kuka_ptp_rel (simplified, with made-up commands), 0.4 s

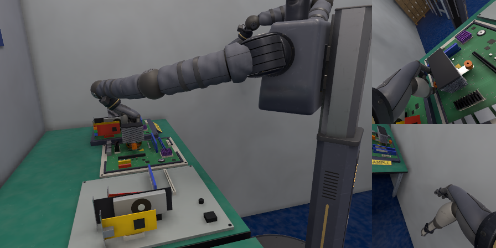R joints 3 127 1 122 101 -44 39, 461 -353 293, 0 0 -100, 100 0 0, 96, tips 15 -12 123, 21 106 124, 4 106 125, -13 107 122, -28 104 102. L joints 74 23 -73 31 105 -102 -120, 604 246 43, 1 0 -100, 62 79 0, 0, tips 2 -36 124, 29 -57 126, 7 -45 69, -10 -41 62, -22 -41 56. Torso joints 664. Base. Camera -202 921 388, 59 -76 -29, -80 -60 -3

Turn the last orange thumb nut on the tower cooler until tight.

R: PTP_REL {A1 -0.05, A2 -0.05, A3 -0.02, A4 -0.07, A5 0.00, A6 0.01, A7 -0.07}
L: PTP_REL {A1 -0.04, A2 0.08, A3 0.02, A4 0.15, A5 -0.01, A6 0.01, A7 0.08}
L: GRIP(10.1)
L: SET_thumb({thumb_x 16.6, thumb_y 5.4, thumb_z 0.2})
L: SET_index({index_x -13.5, index_y -5.5, index_z 0.1})
